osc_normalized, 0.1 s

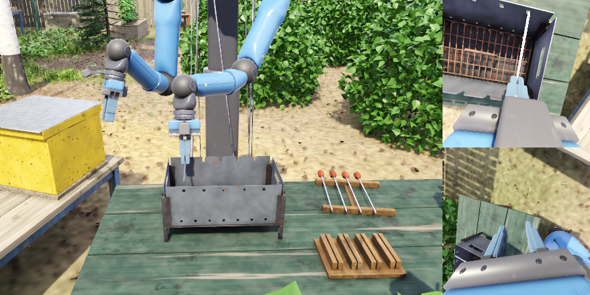R 449 -388 277, 35 -16 -92, -86 -45 -25, 40. L 585 -127 189, 34 2 -94, 4 -100 0, 3. Base. Camera 1644 -37 687, -92 2 -40, 2 100 1

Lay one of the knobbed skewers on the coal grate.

[0.000, 0.000, 0.000, 0.000, 0.000, 0.000, 0.15, 0.005, 0.001, -0.027, 0.000, 0.000, 0.000, 1.00, 0.000, 0.000, 0.000]
